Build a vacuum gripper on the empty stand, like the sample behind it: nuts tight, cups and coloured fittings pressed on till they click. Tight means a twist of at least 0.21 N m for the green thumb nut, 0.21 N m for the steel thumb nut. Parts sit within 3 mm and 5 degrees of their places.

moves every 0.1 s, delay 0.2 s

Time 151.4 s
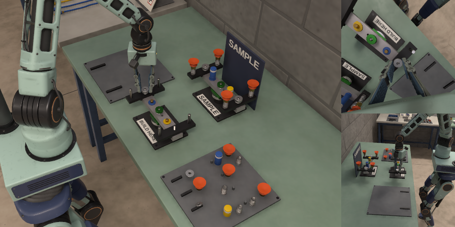C546 R471745520501600501400501504028e418614483

hold
hold
hold
R500496500
R500488500
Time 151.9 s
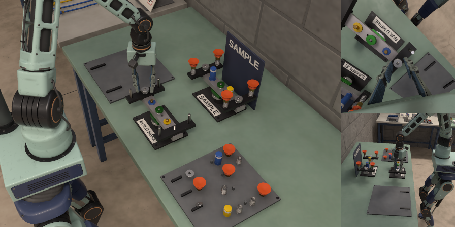C546 R470744519501600501400501505040e418614483

R503477495500499500494
R507465486500498500500
R512466472500496500500
R518479457499493500500
R522493448499492501500
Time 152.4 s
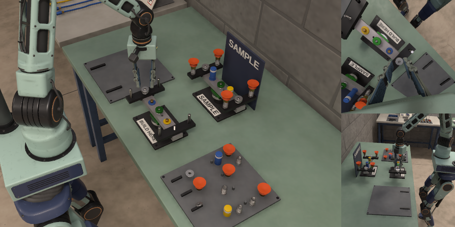C546 R473731513501600502400501502034e416608472

R524499443499491501500
R524502443500491500500
R523503445500491500500
R524503444499491500500
R524502443499491500500
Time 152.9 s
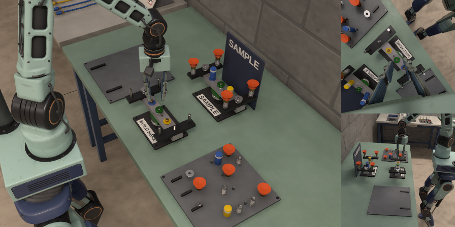C546 R486730483500600502401500485034e422605460

R524502443499491499500
R524502444499492499500
R525503443499491500500
R525503443499491500500
R524504444499491499500e527509497
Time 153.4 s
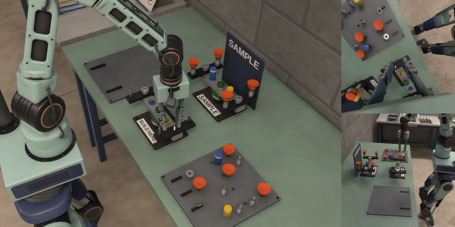C546 R500731451500600501405500468034e432606456

R523505446499491499500
R523513447499492499500
R522525450500492500500
R517535461500493500500
R511541474499496499500
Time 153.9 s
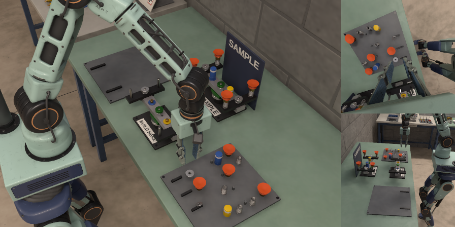C546 R513738422500600501411500454034e451614451

R506540487499498498500
R503536495
R501529498
R500519500
R499511501
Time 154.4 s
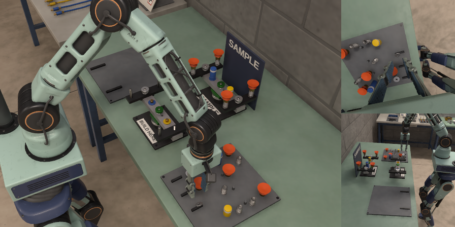C546 R516757413500600500413501450034e466624447

R500506501
R500503501500499500500
hold
R500500500
hold
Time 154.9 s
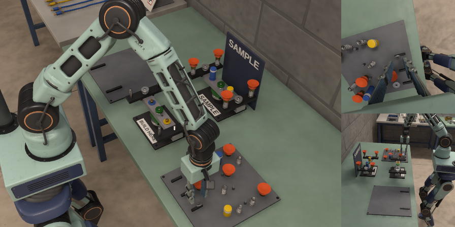C546 R516761414501600500414501449034e468626446

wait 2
R500506499
R500512498
R500513499
R500510500
hold
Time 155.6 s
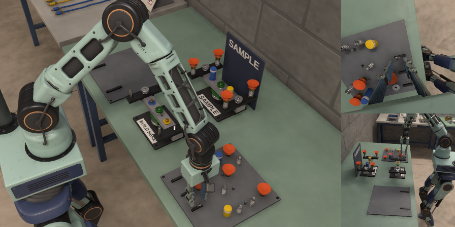C546 R516766413501600500414501449034e470628445

hold
R500500500
R500500500500500500484
hold
hold
hold
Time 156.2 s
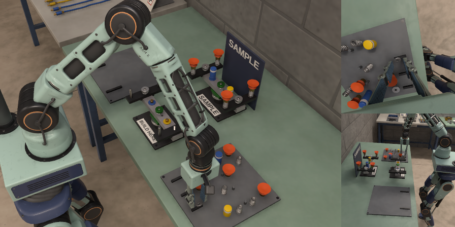C546 R516767413501600500414501449024e471628445

hold
R500500500500500500493
R500500500500500500504
hold
hold
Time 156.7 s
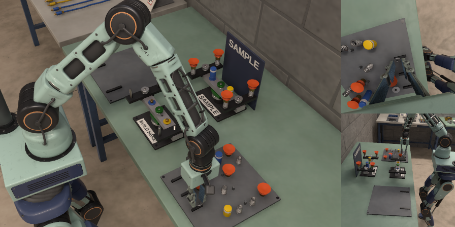C546 R516767413501600500414501449023e471628445

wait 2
R500493500
R499484502
R497471509502500501500
R494463519505500503500
R489467533509500506500
R486474547513500508500
